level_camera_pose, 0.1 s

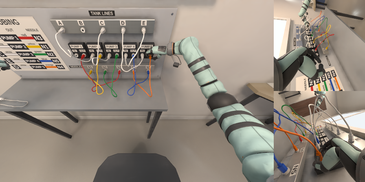R 75 293 506, -41 78 47, -89 -46 0, 4, tips 15 27 90, 15 49 92, 5 38 53. L -509 213 285, -27 77 58, -91 0 -42, 0, tips 15 -31 90, 16 -48 92, 5 -37 62. Base. Head 0 43. Camera 1366, 0 77 64, 100 0 0
R519573377459578547411454500004t500500500i500500500m500500500 L373553321473577558409500458000t500500500i500500500m500500500 B500500500 E500500

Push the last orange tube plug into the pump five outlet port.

R519573377459578547411454500006t501497499i500503499m500500499
